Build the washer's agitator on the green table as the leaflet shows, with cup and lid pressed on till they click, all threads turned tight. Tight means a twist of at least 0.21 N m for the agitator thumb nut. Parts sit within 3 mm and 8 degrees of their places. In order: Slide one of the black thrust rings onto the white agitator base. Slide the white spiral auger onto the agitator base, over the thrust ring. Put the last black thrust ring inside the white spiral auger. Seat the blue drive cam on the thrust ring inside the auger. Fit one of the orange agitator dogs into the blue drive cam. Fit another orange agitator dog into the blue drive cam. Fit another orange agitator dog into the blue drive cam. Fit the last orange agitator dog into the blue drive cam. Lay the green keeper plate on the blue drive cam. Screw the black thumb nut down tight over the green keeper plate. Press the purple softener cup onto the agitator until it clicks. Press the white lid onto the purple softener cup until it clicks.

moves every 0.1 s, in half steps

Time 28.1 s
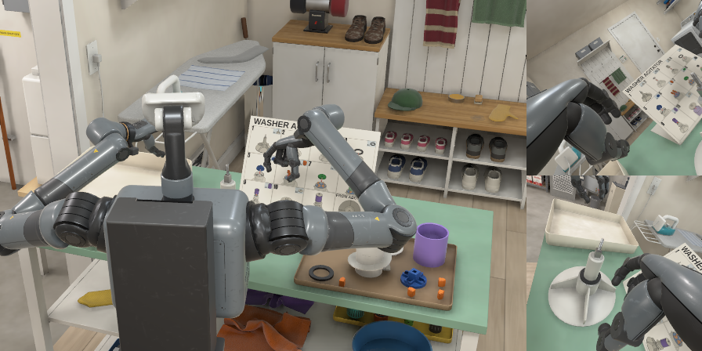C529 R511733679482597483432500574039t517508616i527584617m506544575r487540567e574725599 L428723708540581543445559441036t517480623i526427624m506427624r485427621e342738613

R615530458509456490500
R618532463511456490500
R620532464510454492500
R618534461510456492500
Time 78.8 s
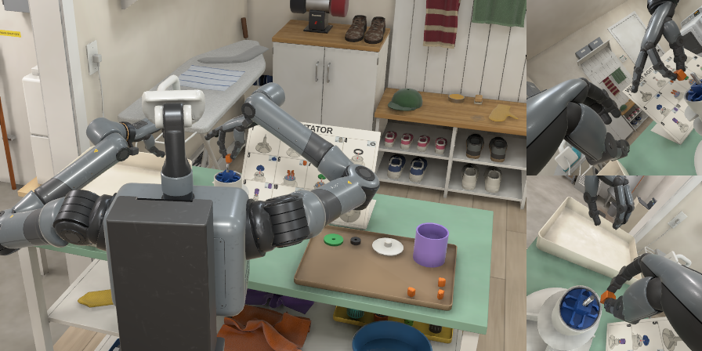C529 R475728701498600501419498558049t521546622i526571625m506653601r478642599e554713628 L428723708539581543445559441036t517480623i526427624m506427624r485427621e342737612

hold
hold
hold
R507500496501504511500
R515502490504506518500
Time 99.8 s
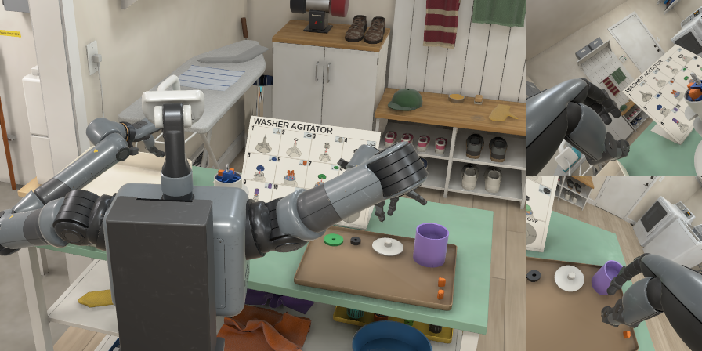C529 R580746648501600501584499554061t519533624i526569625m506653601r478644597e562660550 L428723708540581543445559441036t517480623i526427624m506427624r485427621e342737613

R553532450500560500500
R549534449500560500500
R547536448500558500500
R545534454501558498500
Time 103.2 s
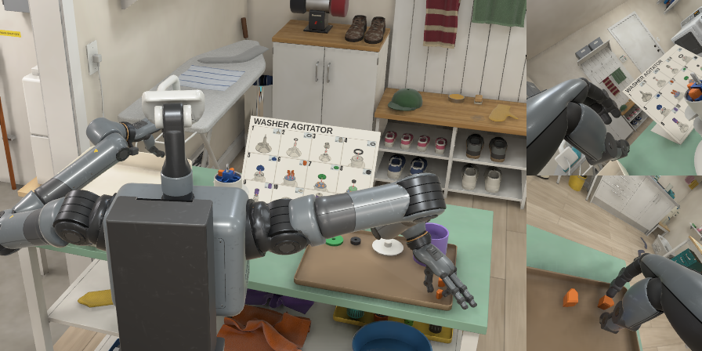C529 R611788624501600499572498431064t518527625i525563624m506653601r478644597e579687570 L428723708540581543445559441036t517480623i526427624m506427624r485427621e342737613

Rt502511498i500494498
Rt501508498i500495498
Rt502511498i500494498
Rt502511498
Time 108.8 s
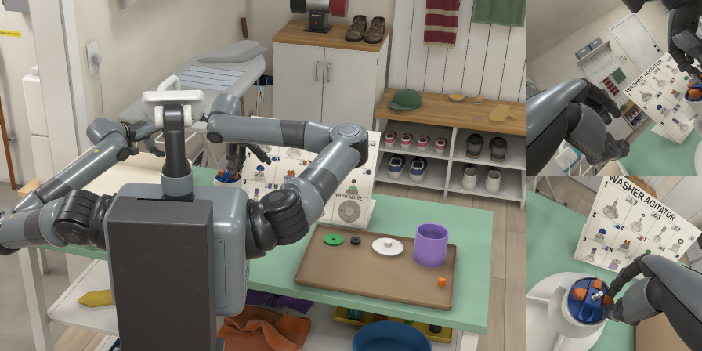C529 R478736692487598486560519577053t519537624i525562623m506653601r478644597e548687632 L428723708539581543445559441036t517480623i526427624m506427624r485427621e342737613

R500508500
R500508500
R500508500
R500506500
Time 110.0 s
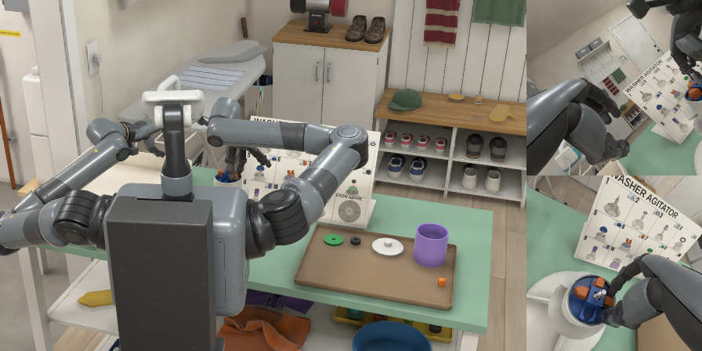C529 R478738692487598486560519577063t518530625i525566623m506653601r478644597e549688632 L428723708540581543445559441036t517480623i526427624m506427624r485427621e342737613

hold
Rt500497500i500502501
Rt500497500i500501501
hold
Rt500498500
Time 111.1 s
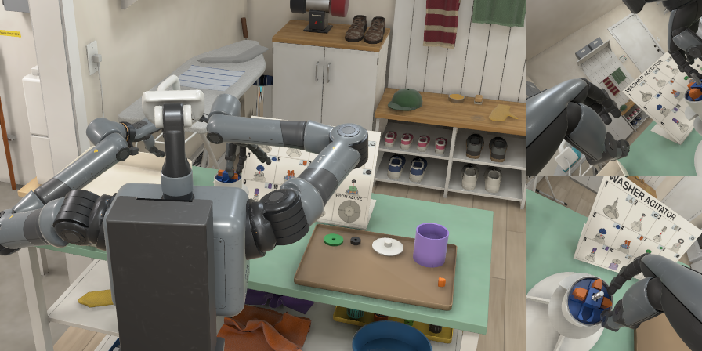C529 R478735692487598486560519577066t518529624i526570625m506653601r478644597e548687632 L428723708540581543445559441036t517480623i526427624m506427624r485427621e342737613

R501468498t500503499
R501480498t500503499
Rt501503499
hold
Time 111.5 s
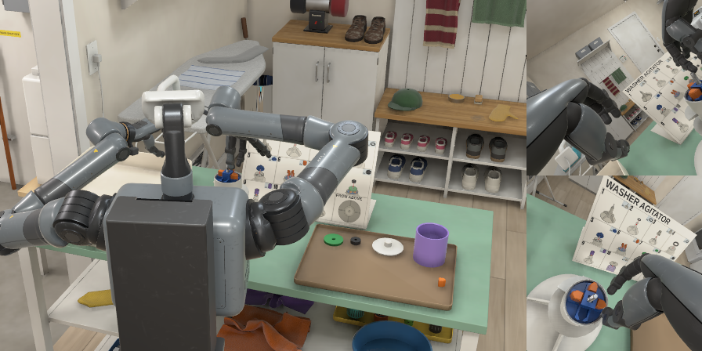C529 R478730692487598486560519577062t518533623i526570625m506653601r478644597e548685632 L428723708540581543445559441036t517480623i526427624m506427624r485427621e342737613

hold
R500500500t500499500
Rt500499501e501520504
Re499550512
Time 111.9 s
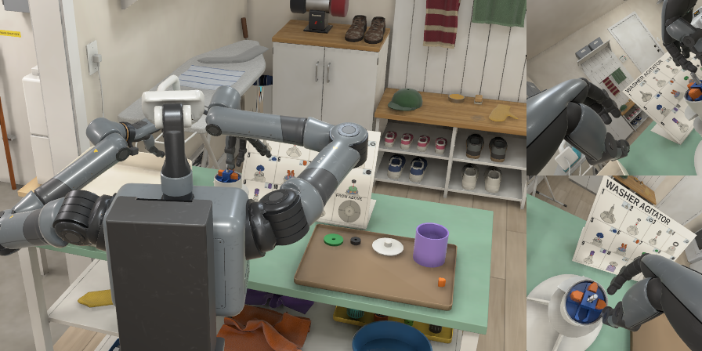C529 R478730692487598486560519577062t519533623i526570625m506653601r478644597e548687632 L428723708540581543445559441036t517480623i526427624m506427624r485427621e342737613

Rt500499501e496562514
Re490566514
R500502500e488570513
Re485568510
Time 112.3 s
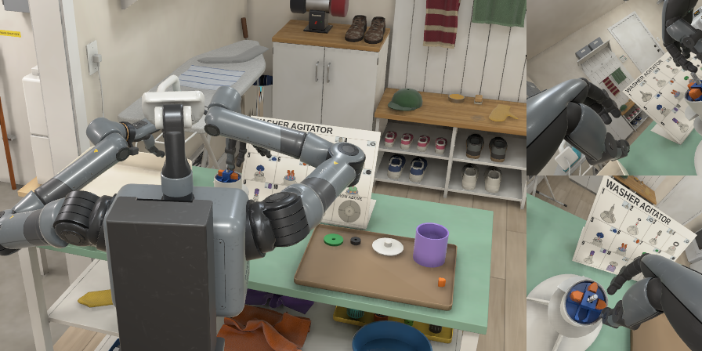C529 R478730692487598486560519577063t519532624i526570625m506653601r478644597e547701635 L428723708539581543445559441036t517480623i526427624m506427624r485427621e342737613

R502502499
R502502499
hold
hold
R502500499
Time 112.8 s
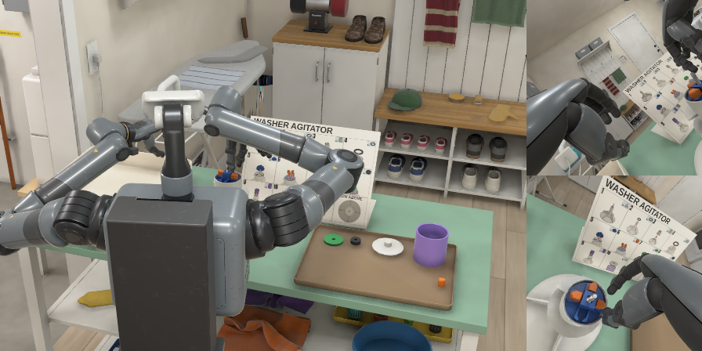C529 R478730692487598486560519577063t519532624i526570625m506653601r478644597e546706635 L428723708540581543445559441036t517480623i526427624m506427624r485427621e342737613

R521500491e520490489
R544500483501498498500e545476471
R572504472502496499500e573458445
R593510463503496497500e587446422
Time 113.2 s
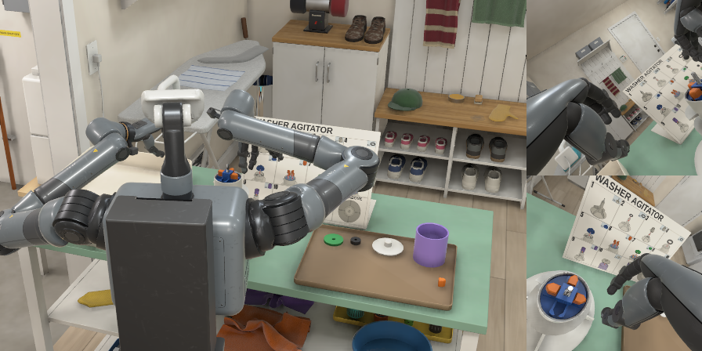C529 R489731688488598487559517579063t519532624i526570625m506653601r478644597e555701629 L428723708540581543445559441036t517480623i526427624m506427624r485427621e342737612

R608518454503494497500e591460402
R614520452503494497500
R616522455503494497500
R617524457503494497500
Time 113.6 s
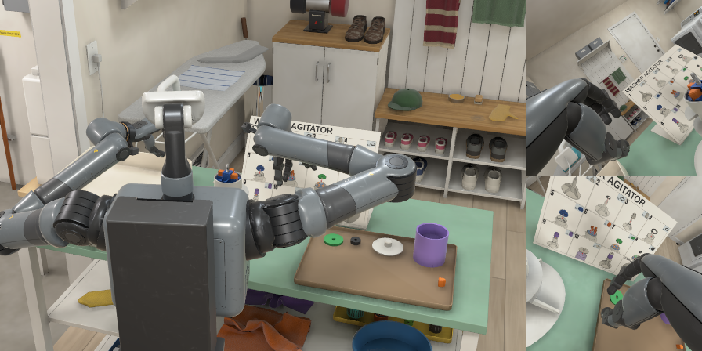C529 R514736678491599489556514582063t519532624i526570625m506653601r478644597e573695606 L428723708540581543445559441036t517480623i526427624m506427624r485427621e342737613

R618524461503494497500
R619524466503496497500
R620524468503496495500
R621524466505494495500
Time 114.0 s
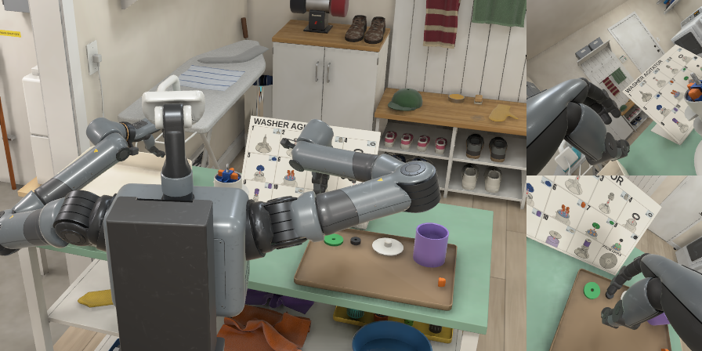C529 R540742670494599492553511584063t519532624i526570625m506653601r478644597e578685578 L428723708540581543445559441036t517480623i526427624m506427624r485427621e342737613

R615526457505494497500
R615528450503496497500
R610528445503496497500
R609530440505494497500
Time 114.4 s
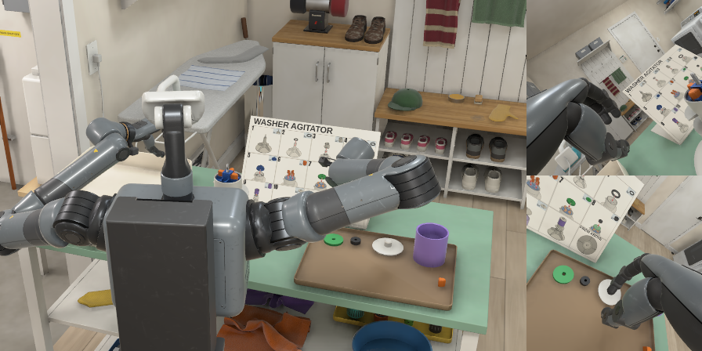C529 R564748659496600494549507587063t519532624i526570625m506653601r478644597e571671557 L428723708540581543445559441036t517480623i526427624m506427624r485427621e342737613

R609532442505494497500e466468443
R612534447505494497500
R612536452503494497500
R614538452503496497500
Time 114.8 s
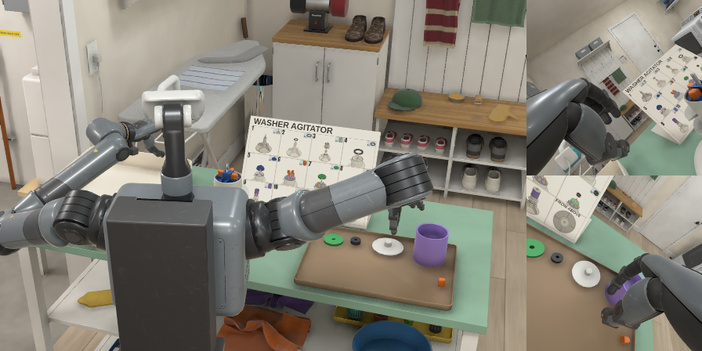C529 R588756648498600497545504589063t519532624i526570625m506653601r478644597e565665548 L428723708540581543445559441036t517480623i526427624m506427624r485427621e342737612

R611540455505496497500
R607542456505494497500
R602546459503494497500
R593548463503496497500
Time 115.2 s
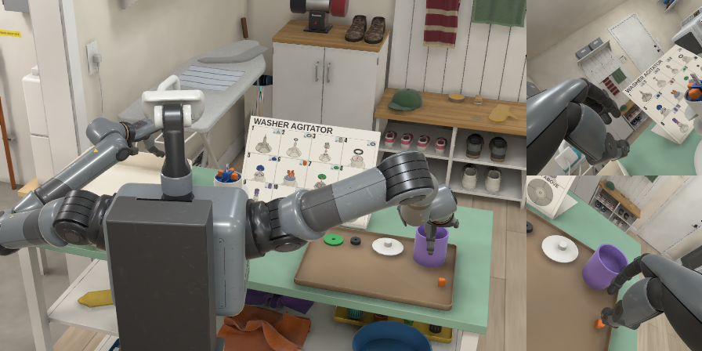C529 R611766639499600500542500591063t519532624i526570625m506653601r478644597e566666551 L428723708540581543445559441036t517480623i526427624m506427624r485427621e342737612

R567548475503496497500
R544542483
R521524491
R507506498501500498500
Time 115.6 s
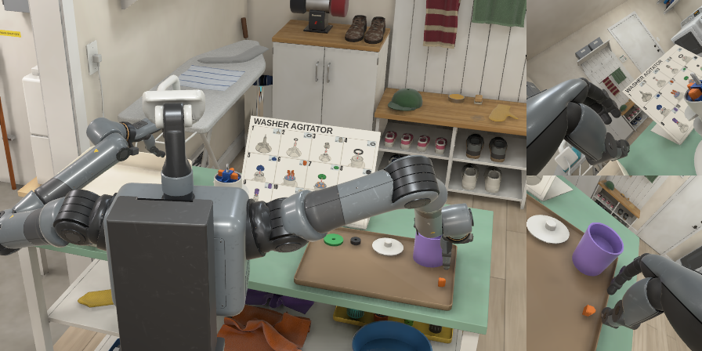C529 R619773636500600501540499592063t519532624i526570625m506653601r478644597e570670555 L429723708539581543445559441036t517480623i526427624m506427624r485427621e342737612

hold
hold
R500516500500502500500t499497500e506512500
R498534499500506500500e513530491
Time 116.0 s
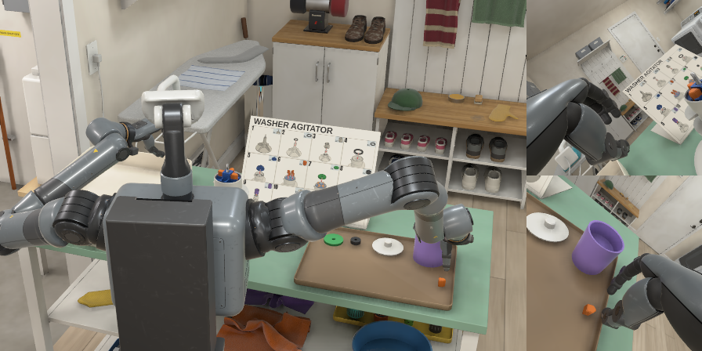C529 R619775636501600501541498591064t518531624i526570625m506653601r478644597e571671555 L428723708540581543445559441036t517480623i526427624m506427624r485427621e342737612

R496544501501506502500e517546482
R496548501501506502500e517550482
R497542503
R498536499
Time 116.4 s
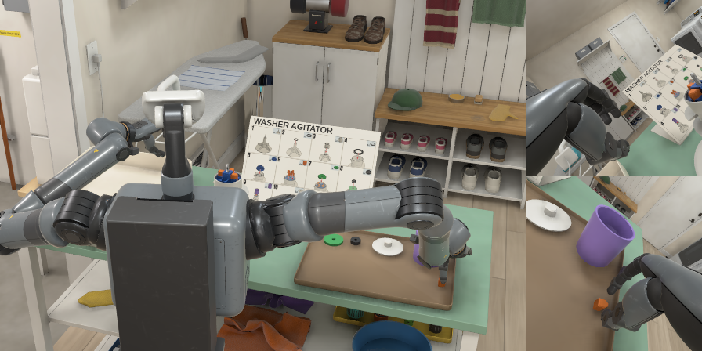C529 R618785636500600502544498590065t518529624i526570625m506653601r478644597e574680552 L428723708540581543445559441036t517480623i526427624m506427624r485427621e342737613

R498526499
R498520499
hold
R501502498
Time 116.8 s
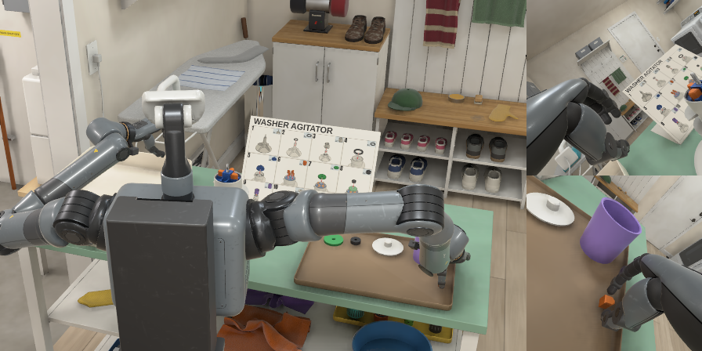C529 R618788637500600502544498590066t518529624i526570625m506653601r478644597e575684552 L428723708539581543445559441036t517480623i526427624m506427624r485427621e342737613

hold
hold
Rt499495500i500497500
Ri499494498
Rt502510499i499494499
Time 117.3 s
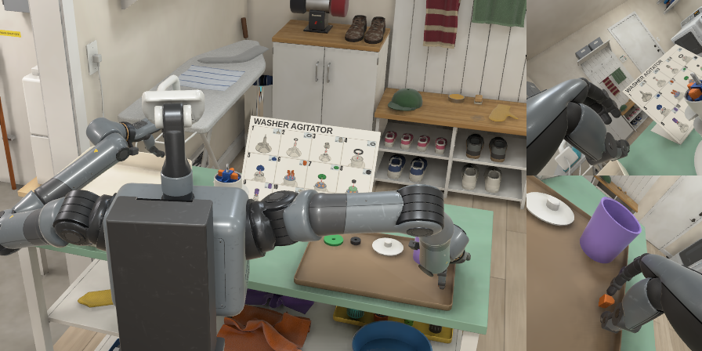C529 R618788636500600502544498590068t517526624i525567624m506653601r478644597e575684552 L428723708539581543445559441036t517480623i526427624m506427624r485427621e342737613

Rt502511499i499494499
Rt502511498i500494498
Rt502510498i500494498
Rt502511497i500494498
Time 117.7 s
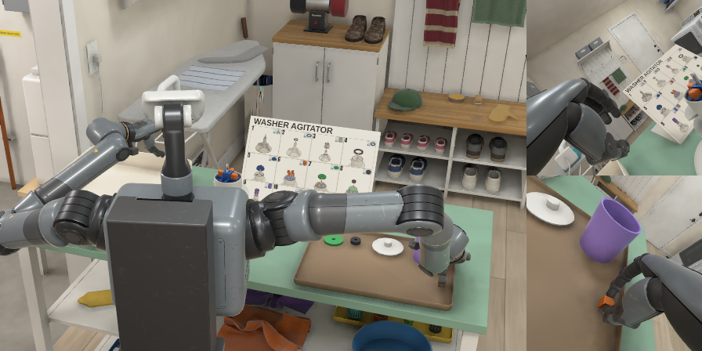C529 R618788636500600502544498590055t519536623i525562623m506653601r478644597e575684552 L428723708540581543445559441036t517480623i526427624m506427624r485427621e342737613

hold
Rt502509498
Ri499493497
hold
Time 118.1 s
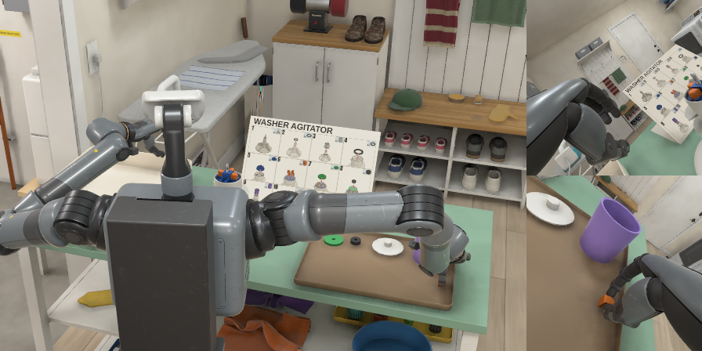C529 R618788636500600502544498590054t519538623i525563623m506653601r478644597e575684552 L428723708540581543445559441036t517480623i526427624m506427624r485427621e342737613

hold
R500482500
R499462502
R488442505500508500500
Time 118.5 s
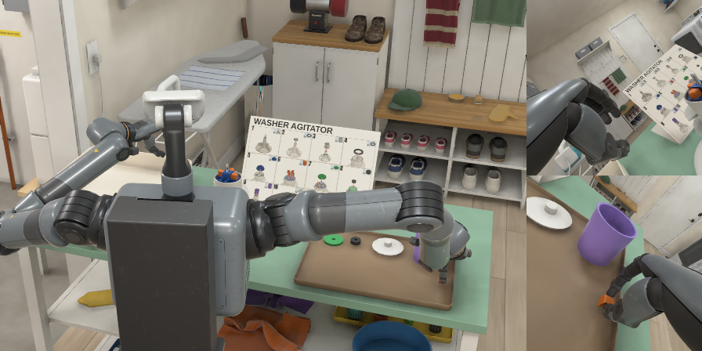C529 R618784636500600502544498590054t519538624i525563623m506653601r478644597e574681552 L429723708539581543445559441036t517480623i526427624m506427624r485427621e342737613

R473426509500518500500
R452414516500524500500
R436416522500526500500
R426420528500528500500
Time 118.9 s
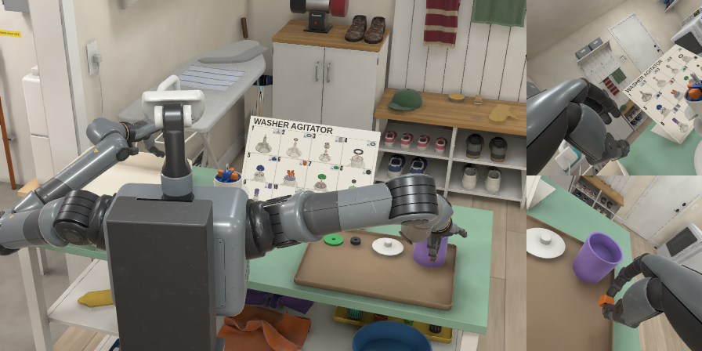C529 R609767640500600502558498581054t519538624i525563623m506653601r478644597e569674545 L428723708539581543445559441036t517480623i526427624m506427624r485427621e342737613

R422428529500530500500
R417432530499530502500
R415436531499528502500
R411438532500528500500
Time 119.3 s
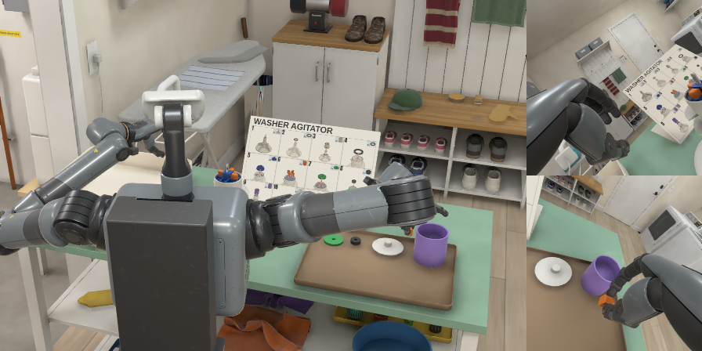C529 R591752646501600502575498566054t519538624i525563623m506653601r478644597e567673542 L428723708539581543445559441036t517480623i526427624m506427624r485427621e342737613

R410440534498528499500
R410440540498530501500
R415444545499530502500
R416446552499528502500
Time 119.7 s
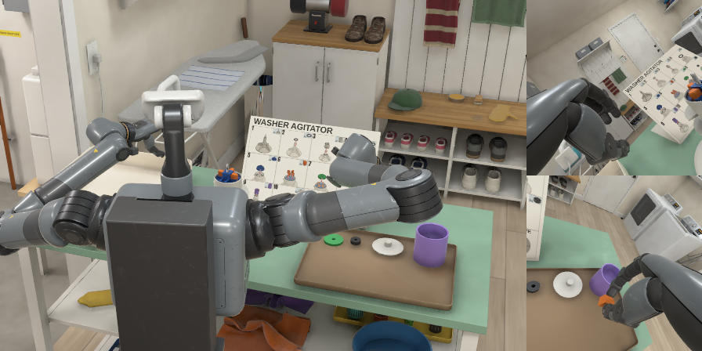C529 R572739654501600502588498548054t519538624i525563623m506653601r478644597e573676553 L428723708539581543445559441036t517480623i526427624m506427624r485427621e342737613

R413448555499528502500
R411452553499528502500
R410454550498528499500
R407456545498528499500
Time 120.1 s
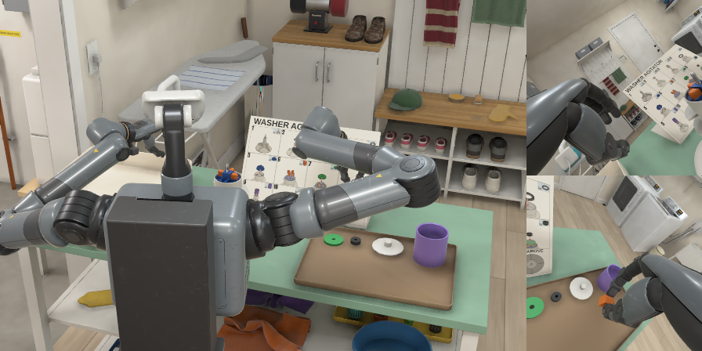C529 R554728665501600501596498528054t519538624i525563623m506653601r478644597e577681579 L428723708539581543445559441036t517480623i526427624m506427624r485427621e342737613

R405458539498528501500e474500626
R413464530499524502500e462468595
R426470521500518500500e455444567
R434474515500518500500e451438553
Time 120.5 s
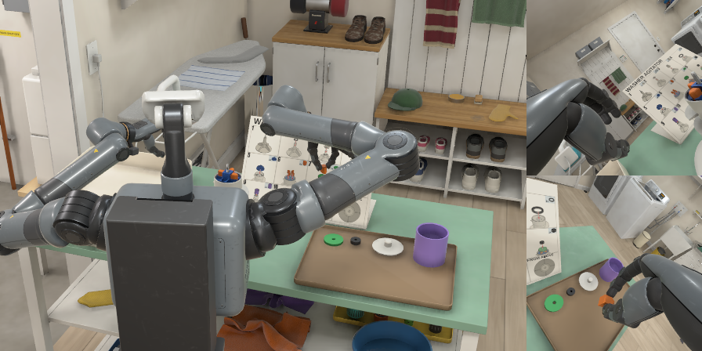C529 R535720672502600500599498510054t519538624i525563623m506653601r478644597e570676601 L428723708539581543445559440036t517480623i526427624m506427624r485427621e342737613

R419470515500522500500e433426556
R404468518499526502500e416422558
R394466517499528502500e404426555
R390470516500528500500e397436551
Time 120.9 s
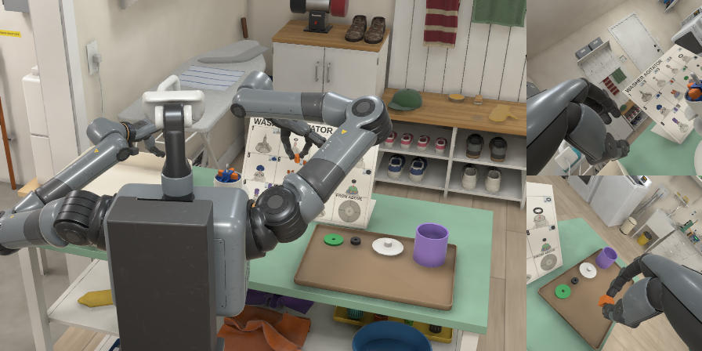C529 R516714675502600500600498491054t519538624i525563623m506653601r478644597e553660613 L428723708539581543445559440036t517480623i526427624m506427624r485427621e342737613

R391476520500528500500e386442546
R393482529499528502500e371450540
R395490536499528502500e361462533
R395500538499528502500e356478527
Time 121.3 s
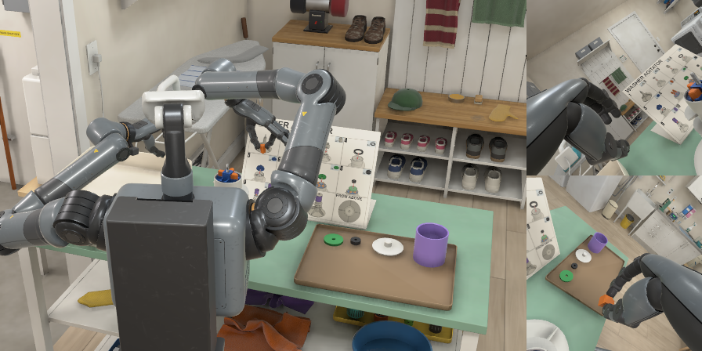C529 R493710681502600499595498469054t519538624i525563623m506653601r478644597e525649622 L428723708539581543445559441036t517480623i526427624m506427624r485427621e342737613

R395514536500528500500e356500527
R402532534500528500500e361522525
R420556528500526500500e380538522
R442570522501524502500e419546524
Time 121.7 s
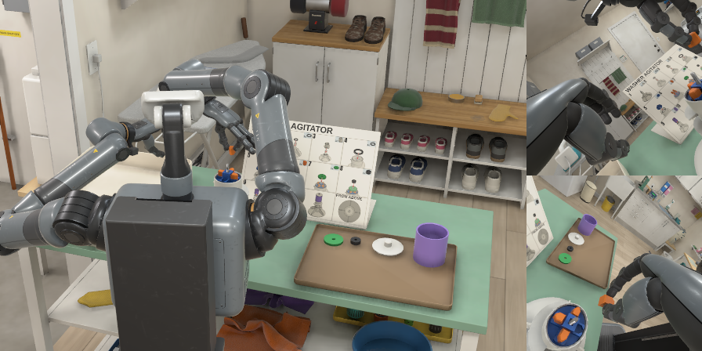C529 R472716688502600498586497449054t519538624i525563623m506653601r478644597e496653628 L428723708539581543445559440036t517480623i526427624m506427624r485427621e342737613

R467570514501522502500
R486560507500516500500e477534517
R498536501500508500500e488516507
hold
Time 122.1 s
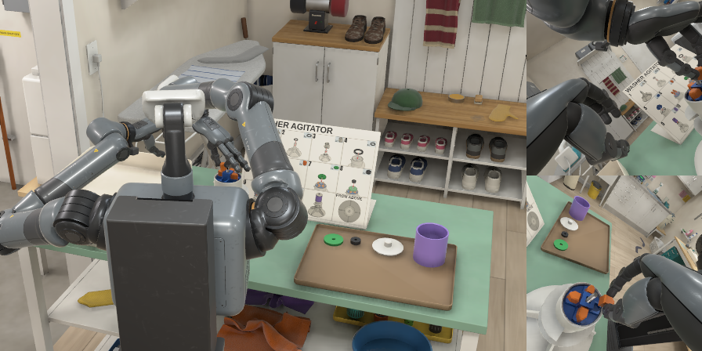C529 R468729691502600498579498439054t519538624i525563623m506653601r478644597e489661632 L428723708539581543445559441036t517480623i526427624m506427624r485427621e342737612

hold
hold
R505498497507508512500e510476486
R509498496512514524500e521456475
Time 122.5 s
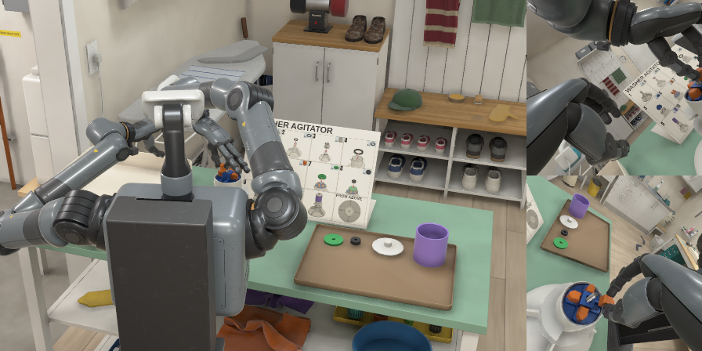C529 R468729690498600500578502437054t519538624i525563623m506653601r478644597e490659631 L428723708540581543445559441036t517480623i526427624m506427624r485427621e342737612

R509500496e518470480
R505506497502502507500e505492495
R500516500
R498524501
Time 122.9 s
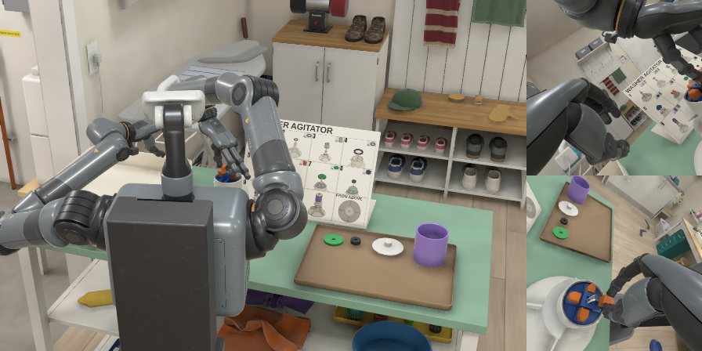C529 R469730690490599505575511434054t519538624i525563623m506653601r478644597e492655628 L428723708540581543445559441036t517480623i526427624m506427624r485427621e342737613

R500526500
R502520499
R502514499
R500510500e490502499
